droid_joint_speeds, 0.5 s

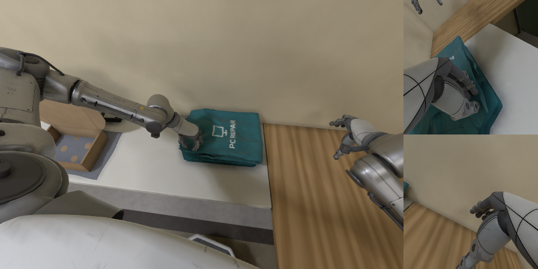R joints 18 51 -30 126 15 -69 52, 615 -289 203, 28 2 -96, 96 7 28, 104, tips 9 -10 133, 25 113 135, 6 113 135, -12 113 132. L joints 58 70 -93 121 72 -23 -13, 494 214 62, 0 0 -100, -23 97 0, 13, tips 16 -36 134, 25 -65 135, 6 -65 135, -11 -66 131. Torso joints 805. Base. Head 20 53. Camera 125 26 696, 57 21 -80, 35 -94 0

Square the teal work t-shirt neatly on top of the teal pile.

[0.00, 0.00, 0.00, 0.00, 0.00, -0.01, 0.00, 0.00, 0.000, 0.000, 0.000, 0.000, 0.000, 0.000, 0.000, 0.000, 0.000, 0.000, 0.000, 0.000, -0.04, 0.00, 0.02, 0.03, -0.09, -0.01, 0.07, 0.87, 0.000, 0.000, 0.000, -0.002, 0.001, 0.000, 0.000, 0.000, 0.000, 0.000, 0.000, 0.000, 0.000, 0.000, 0.000, 0.000, 0.00, 0.00]
